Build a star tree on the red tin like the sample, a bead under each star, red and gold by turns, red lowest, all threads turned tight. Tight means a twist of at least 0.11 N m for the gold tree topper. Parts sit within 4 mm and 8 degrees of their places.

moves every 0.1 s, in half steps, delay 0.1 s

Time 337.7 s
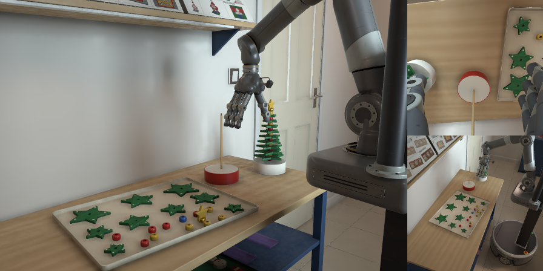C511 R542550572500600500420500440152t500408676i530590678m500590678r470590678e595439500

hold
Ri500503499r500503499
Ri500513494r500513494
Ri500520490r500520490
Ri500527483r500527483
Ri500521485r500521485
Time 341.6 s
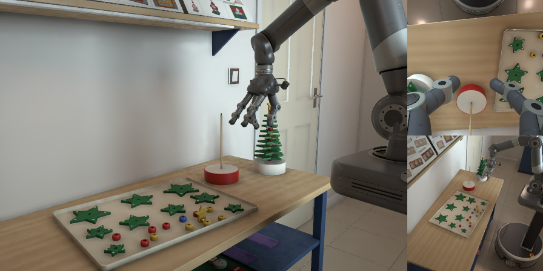C511 R551551555500600501421500439047t500463676i530624657m500534678r470624657e607439485

R436532445505486504500
R429534439507482508500
R427536439509478509500
R426538436508476511500
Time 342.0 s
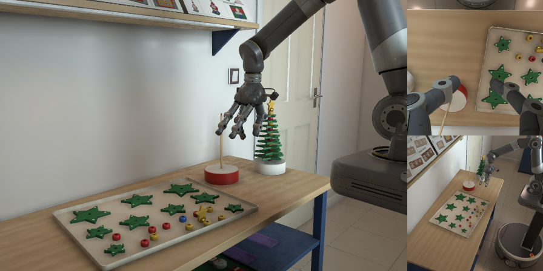C511 R536558544495600505429500430047t500463676i530624657m500534678r470624657e604439483

R426538436507474512500
R426538436509472513500
R426536436511472514500
R426538436508472515500
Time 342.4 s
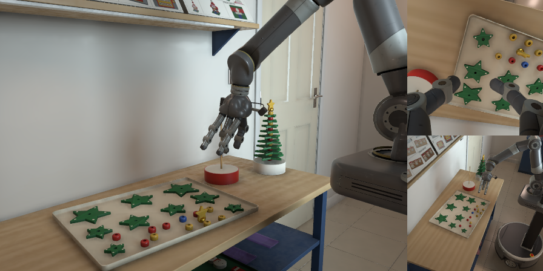C511 R520566530486598510444500417047t500463676i530624657m500534678r470624657e599440482

R426538438507470517500
R426538438506470516500
R428538437506472516500
R427540439505472518500
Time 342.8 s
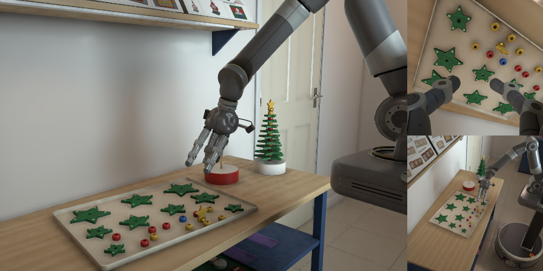C511 R503575516473596511463500407047t500463676i530624657m500534678r470624657e592443483

R427542439503472517500
R428544441504474515500
R428546441502476514500
R430550442500480513500
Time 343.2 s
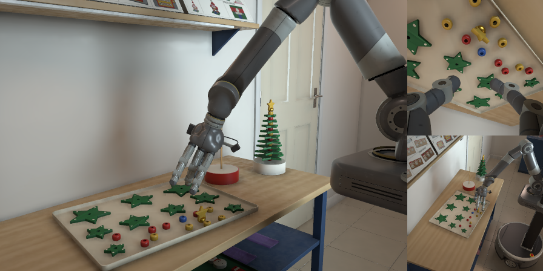C511 R487585502461592507483500401047t500463676i530624657m500534678r470624657e581448484

R434552448501482512500
R447554457502486510500
R462554468501490507500
R480548486
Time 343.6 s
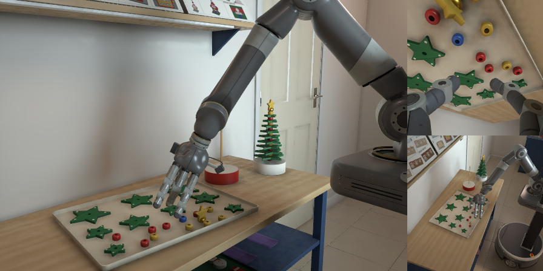C511 R473596491455589503495500400047t500463676i530624657m500534678r470624657e568456485

R493538497
R499522502
hold
R501500503499500502500
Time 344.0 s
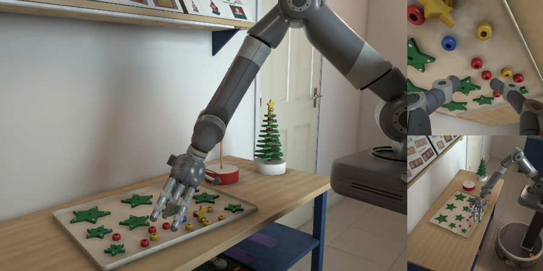C511 R471603490454589502496500400047t500463676i530624657m500534678r470624657e561462484

R502498501
hold
hold
R500500500
R498510499t500505500m500495500
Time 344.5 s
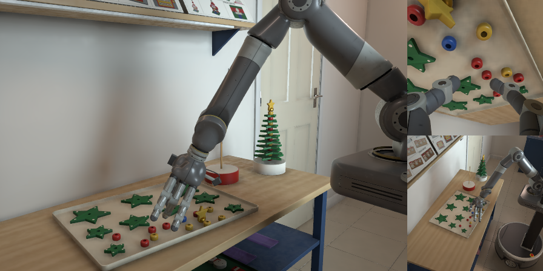C511 R472603490453588502496500400047t500463676i530624657m500534678r470624657e561462485

R495530497
R493542497t500505500m500495500
R495540497t500505500m500495500
R496530498t500505500m500495500
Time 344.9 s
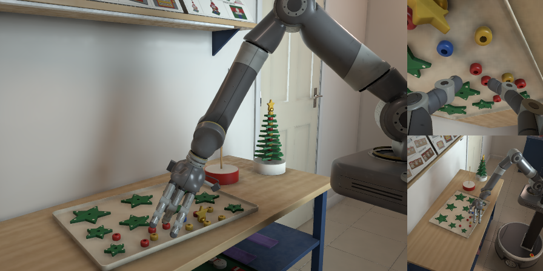C511 R471609489453588502496500400039t500468676i530624657m500530678r470624657e558465484

R500522500t500505500m500495500
R500514500t500505500m500495500
R500508500t500505500m500495500
Rt500505500m500495500
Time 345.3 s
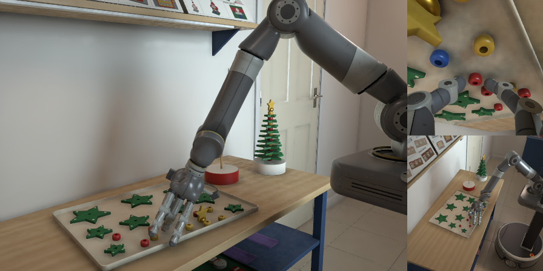C511 R470614489453588502496500400027t500473676i530624657m500524678r470624657e554469484

R501504498t500505500m500495500
Rt500505500m500495500
Rt500506500m500499500
Rt500504498i500499501m500495498r500499501
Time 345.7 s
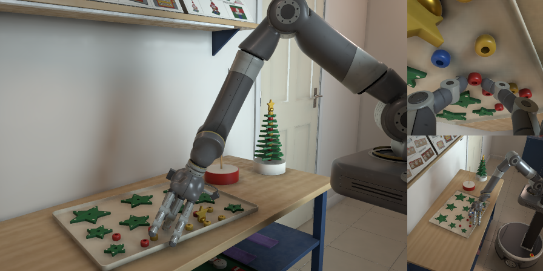C511 R470614490453588502496500400020t500475676i530624657m500519678r470624657e554469483

Rt500507497i500495505m500490496r500495505
Rt500510496i500493506m500485494r500493506
Rt500511496i500493506m500487495r500493506
Ri500492506r500492506
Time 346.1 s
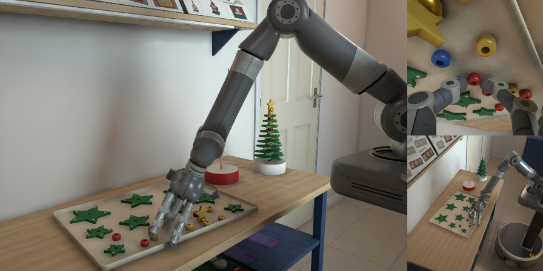C511 R470614490453588503496501400017t500476676i530621661m500517677r470621661e554469483

R502494496i500492506r500492506
R502478496i500492506r500492506
R505458509t500509497i500492505m500490496r500492505
R514442522t500506498i500493505m500494498r500493505
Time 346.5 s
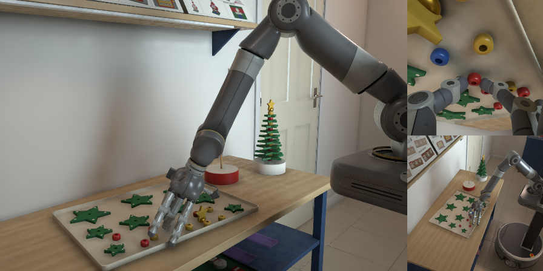C511 R470612489453588502496500400017t500477676i530611668m500517677r470611668e555467483

R523434540500502500500i500496502m500495499r500496502
R534436558500506500500
R542444569498510499500i500503498m500492497r500503498
R546448575498514499500t500507498i500507496m500490496r500507496
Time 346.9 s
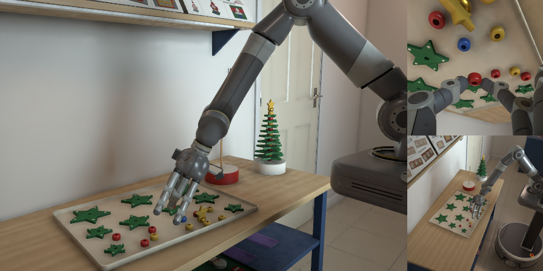C511 R475599498453588503494500400018t500477676i530602674m500518678r470602674e567458489

R547454578500516500500t500508498i500507496m500488496r500507496
R547458578500518500500t500509497m500487495e551472509
R546460580500520500500t500510497m500486495e547476503
R548462581501522498500t500508498m500488496e547478505
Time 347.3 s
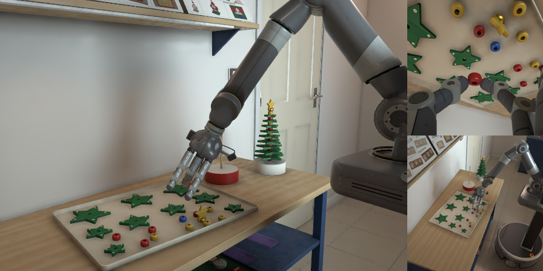C511 R486588515453588509482500402017t500477676i530608670m500518678r470608670e580452494

R551464580501522498500t500509497i500501499m500487495r500501499e545482504
R548464581500522500500t500508497m500488495e539482501
R548466581500522500500t500507497m500490496
R548466581500524500500t500504499m500494498
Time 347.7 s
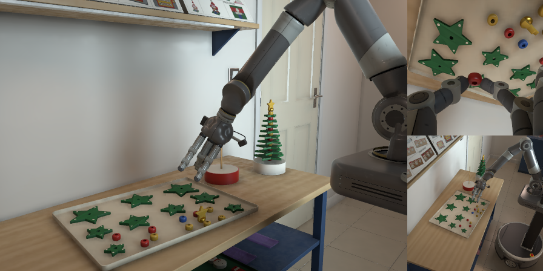C511 R497580532456588516466500406017t500477676i530605672m500518678r470605672e590447495

R548466581500524500500i500506496r500506496
R548464581501524498500i500507495r500507495
R550466581501522498500i500508495r500508495
R550466581500520500500t500505498m500493498
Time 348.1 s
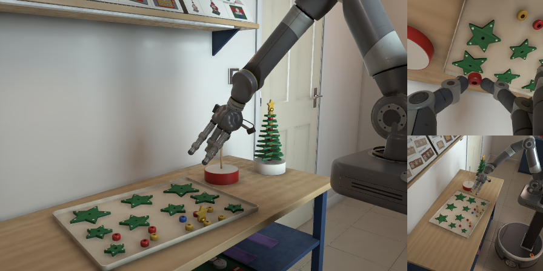C511 R508572550459588524449500414018t500477676i530605672m500518678r470605672e597444495

R550466581500520500500m500494498
R548466581500520500500
R546466580501518498500t500504499
R546466580501514498500
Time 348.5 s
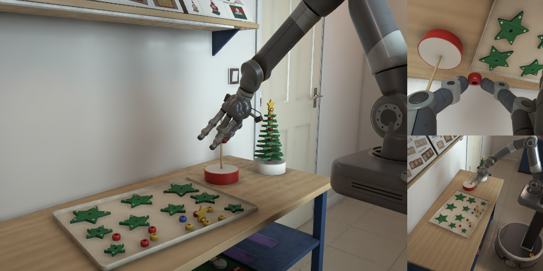C511 R519564568463588529437499423018t500477676i530610669m500519678r470610669e603443496

R545468573500512500500
R540474564500510500500
R531478550
R521484539
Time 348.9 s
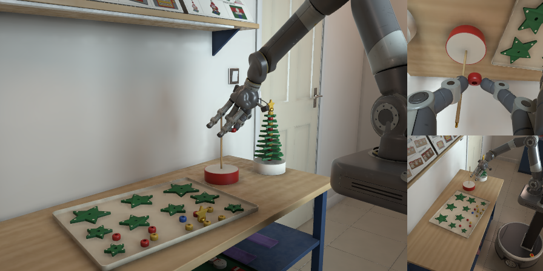C511 R529557585466588533430500429018t500477676i530610669m500519678r470610669e607444499

R515490525
R506496510
R501498503502502501500
hold
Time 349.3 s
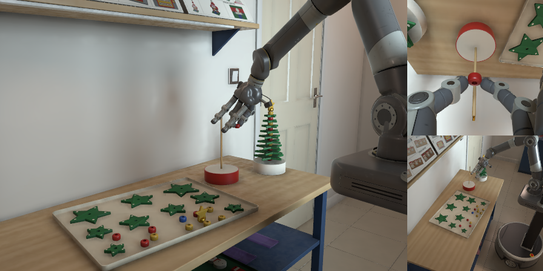C511 R532555590467588533430500429018t500477676i530610669m500519678r470610669e608444501

hold
R501486498
R500468500
R499448502
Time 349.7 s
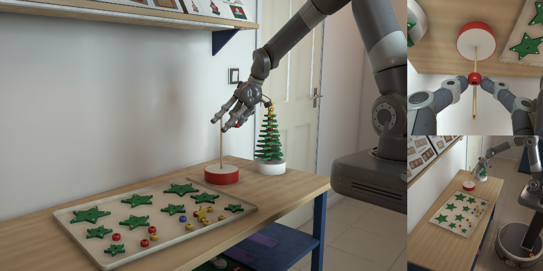C511 R532554590467588534429500430018t500477676i530610669m500519678r470610669e608444500

R494436504
R481428516
R466430528m500493498
R454454545
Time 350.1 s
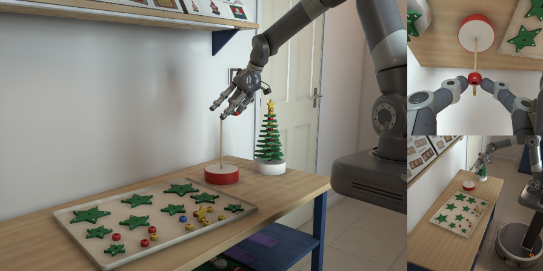C511 R530540592467588534429500430018t500477676i530610669m500519678r470610669e609442496

R447484550
R450502545t500506498i500500499m500492497r500500499
R460508536t500507498i500499500m500490497r500499500
R475512524t500508497i500499500m500489496r500499500
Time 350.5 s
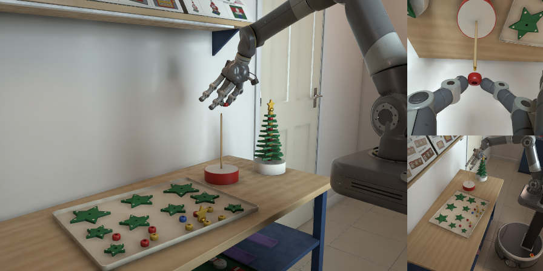C511 R520535602467588533429500430018t500477676i530610669m500518678r470610669e603447505

R488514512t500507498i500502499m500490497r500502499
R496510505t500506498m500492497
Rt500504499i500505496m500494498r500505496
Ri500505497r500505497
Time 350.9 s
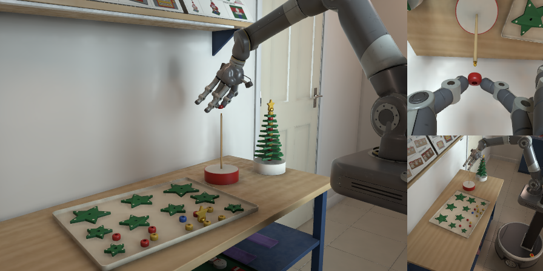C511 R516537605467588533429500430017t500477676i530606672m500518678r470606672e600450509

hold
Ri500506496r500506496
R504498495
R509500491
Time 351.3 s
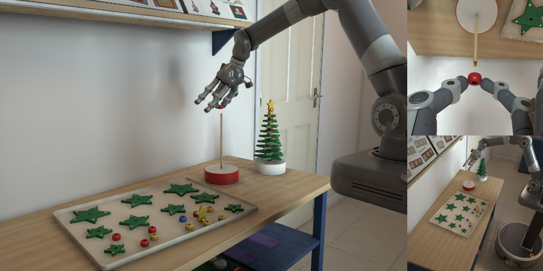C511 R516537605467588534429500430018t500477676i530608670m500518678r470608670e601450509

R508500493
hold
R500500500
hold
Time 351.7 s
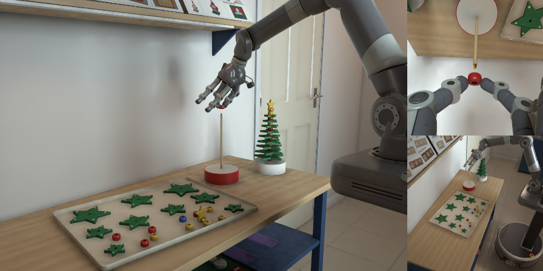C511 R518537604467588534429500430018t500477676i530611668m500518678r470611668e602449508

R500502500
R500512500
R500522500
R500522500
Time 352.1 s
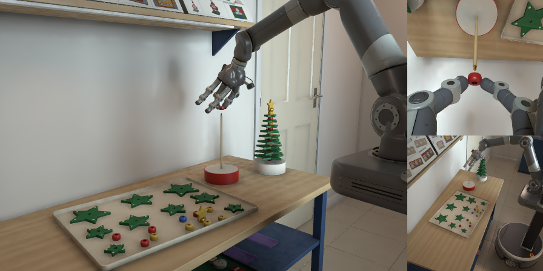C511 R517539604467588534429500430018t500477676i530611668m500518678r470611668e601449508

R500516500
R500514500
R500514500
R500516500
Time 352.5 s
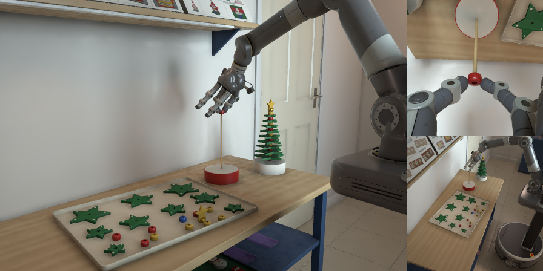C511 R517543604467588534429500430018t500477676i530611668m500518678r470611668e601450509

R500518500
R500532500
R500552500
R501572498t500505498m500493498e483516516
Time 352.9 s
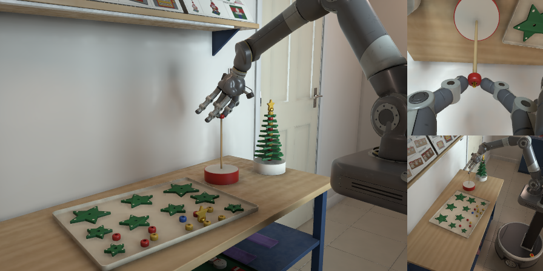C511 R517549604467588534429500430018t500477676i530611668m500518678r470611668e600451511

R501584498t500506498i500499500m500492497r500499500
R501590498t500507498i500498501m500490497r500498501
R503592499t500508497i500498501m500489496r500498501
R503592499t500509497m500487495
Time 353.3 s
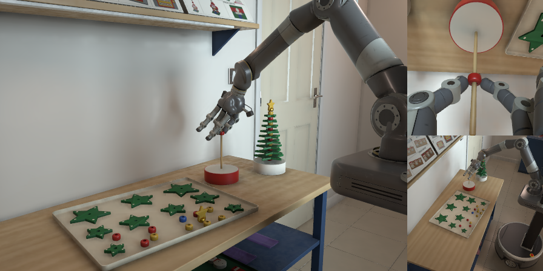C511 R517568604467588533429500430017t500477676i530606672m500518678r470606672e596456516

R501592498i500503498m500486495r500503498
R501590498
R501588498
R503578499
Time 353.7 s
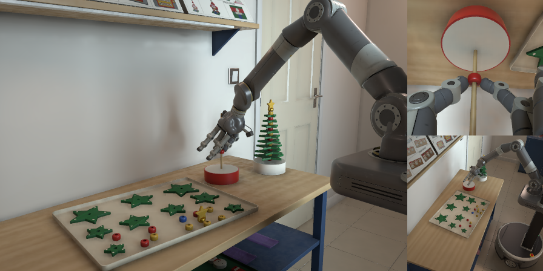C511 R517588604467588533429500430017t500478676i530604673m500518678r470604673e592463523

R502564501
R503546499
R501532498
R501516498
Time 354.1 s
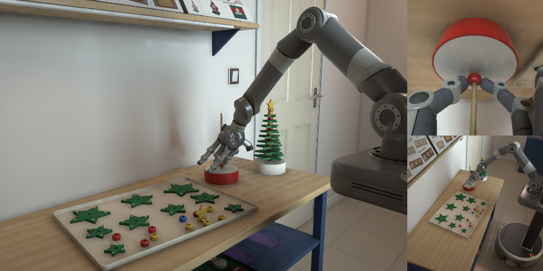C511 R517601604467588534429500430017t500477676i530605672m500518678r470605672e588470528

hold
hold
R503502499t500507497i500502498m500489496r500502498
Rt500502499i500501499m500496499r500501499
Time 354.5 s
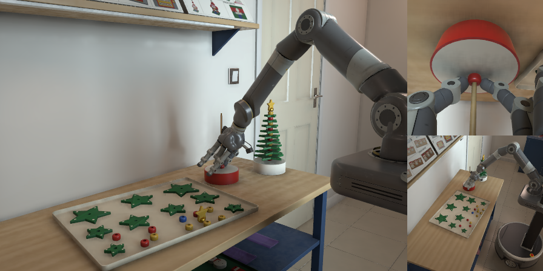C511 R517602604467588534429500430017t500477676i530605672m500518678r470605672e588471529

Rt500499500i500501500m500501500r500501500
Rt500498500m500502500
R500500500t500497500m500503500
Rt500496500m500504500
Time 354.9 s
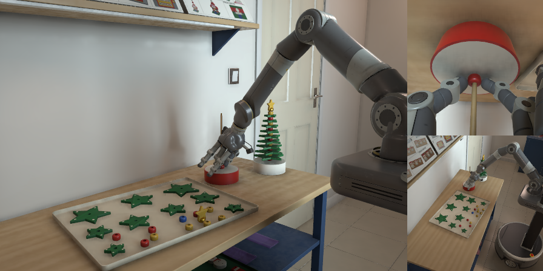C511 R518602604467588534429500430021t500476676i530604673m500520678r470604673e588471529

Rt500489500i500511493m500512500r500511493
Rt500491500i500513491m500511500r500513491
Ri500514489r500514489
Ri500509492r500509492
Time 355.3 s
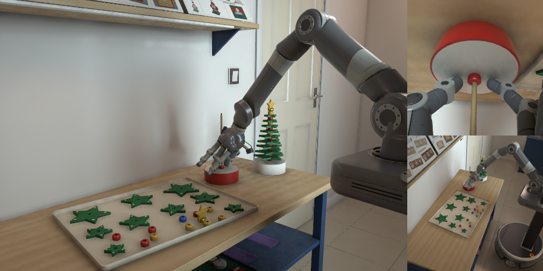C511 R518602604467588534429500430040t500467676i530614666m500531678r470614666e587471529

R500498500t500498500i500509492m500502500r500509492
R504486495t500490500i500508493m500510500r500508493
R512470488t500484500m500516500
R530464470i500503497r500506495
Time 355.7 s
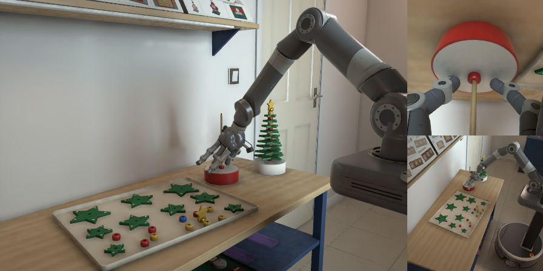C511 R518600603467588534429500430053t500461676i530619662m500538678r470619662e588470528

R546472451500502500500i500503497r500503497
R529480434501504503500r500505496
R497484423503504504500i500503497
R462488426504504502500r500502498
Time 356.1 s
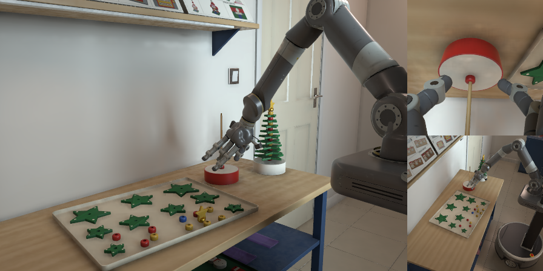C511 R524594591466587535428500431075t500450676i530618663m500548678r470624658e593461521

R435492438504504502500i500503497
R420494449504506502500
R417494456504506502500i500505496
R414496457504504502500i500506495
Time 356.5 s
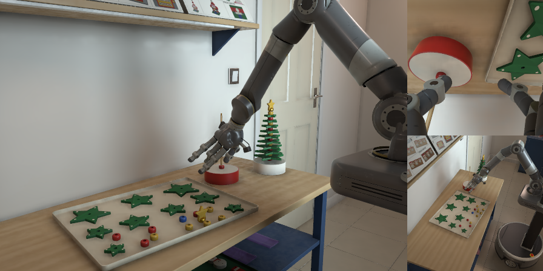C511 R510592578465585539425500434075t500450676i530615665m500548678r470625657e580458507

R413500459504506502500
R413506459504506502500i500505496
R416512458505504503500i500505496
R430524466i500505496
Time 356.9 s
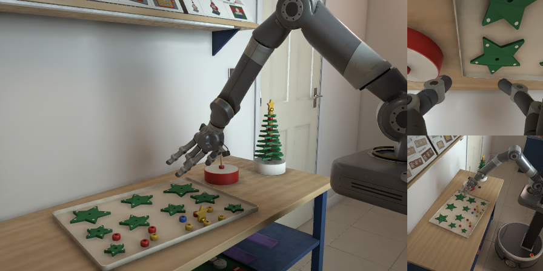C511 R491593569466584542422500437075t500450676i530620662m500548678r470625657e564462494

R448538475502502501500i500504496
R471542486
R490538493501500503500i500503497
R498524499i500503497
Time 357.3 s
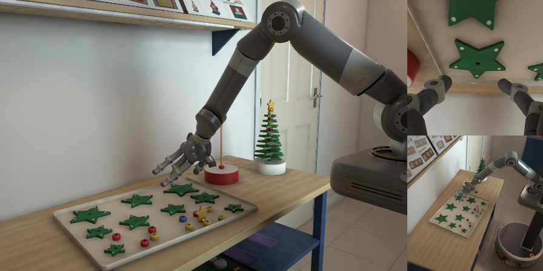C511 R481601565466583543422500438075t500450676i530621660m500548678r470625657e553471487

R502512501
hold
hold
R500500500t500501500m500499500
R497516501t500505500m500495500
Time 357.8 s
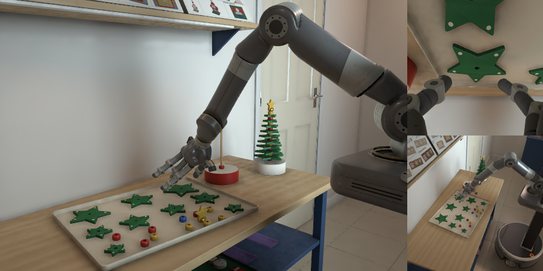C511 R481603565465583544422500438075t500450676i530620661m500548678r470625657e551473487

R494532499
R494536499500498500500t500505500m500495500
R496530500t500505500m500495500
R500522500t500505500m500495500
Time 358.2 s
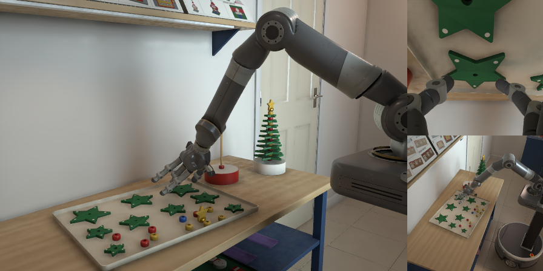C511 R480609565465583543422500437067t500454676i530620661m500544678r470625657e549476488

R500516500t500505500m500495500
R500508500t500505500m500495500
R502504501t500505500m500495500
Rt500505500m500494500
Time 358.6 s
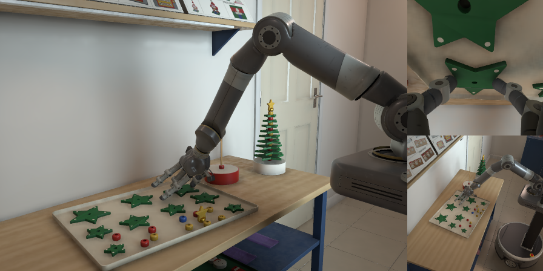C511 R479613565465583543422500437055t500459676i530620661m500538678r470625657e547479489

R500502500t500505500m500499500
Rt500505500
Rt500505500
Rt500501500m500499500
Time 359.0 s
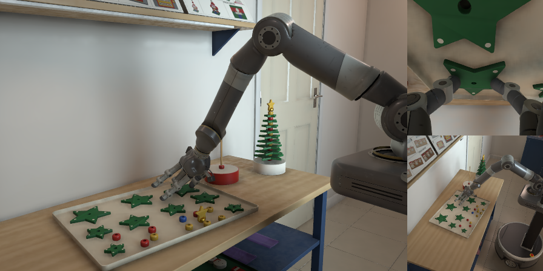C511 R480613565465583543422500437048t500464676i530620661m500536679r470625657e547479489

Rt500512497i500502498m500480495r500497503
Rt500524492i500499501m500462486r500493506
Rt500533487i500495504m500450477r500493506
Ri500493505r500492506
Ri500493505r500492506
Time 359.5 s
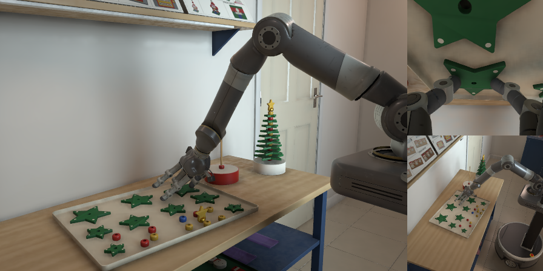C511 R480613565465583543422500437047t500465676i530618663m500536679r470619662e547479489

Ri500492505r500492506
Ri500492505r500492505
R500498500i500492505r500492505
R500484500i500492504r500492505
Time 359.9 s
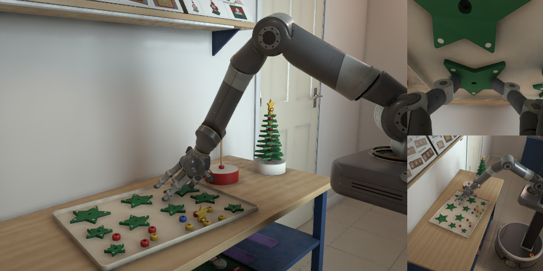C511 R480613565465583543422500437047t500465676i530608670m500536679r470610669e547479489

R502464501r500492505
R505442504i500495503r500493503
R510424507i500494503r500496502
R515412511i500495502r500497501
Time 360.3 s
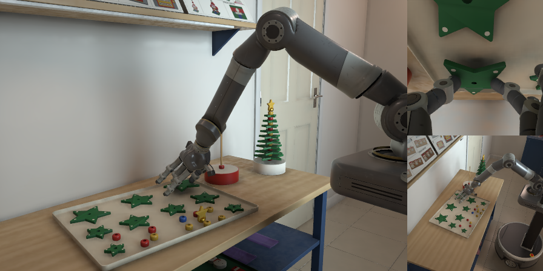C511 R480606565465583543422500437047t500465676i530600674m500536679r470600674e551474488

R519404516i500498501r500496501
R524402520i500499500
R525404523
R525404523
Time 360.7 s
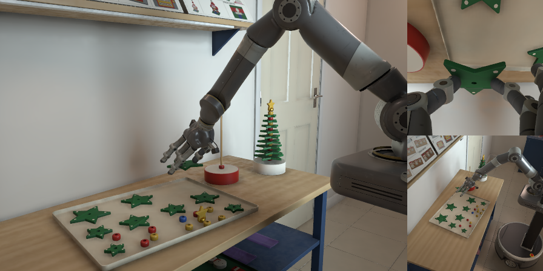C511 R484585568464583543422500437047t500465676i530596676m500536679r470595676e562462488

R528404525e551460491
R530406525501502498500e549464490
R528406525e551466496
R532406531e553470496
